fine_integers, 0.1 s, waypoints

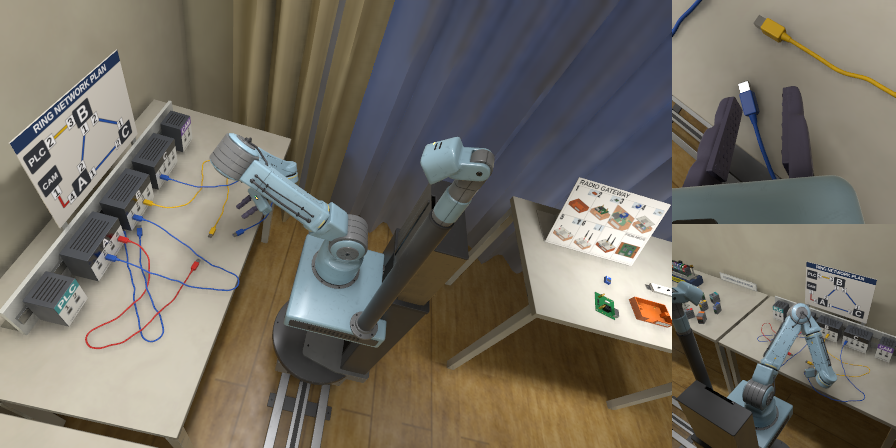R 427 -112 79, 61 53 -59, 66 -75 1, 34. Base. Camera 195 690 1105, -8 -63 -77, -96 -15 22
42659,-11242,7923,-23825,-9011,-12201,3370,0,0,0

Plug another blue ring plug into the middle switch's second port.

40494,-10374,5923,-22818,-10517,-11500,3368,6,23,0
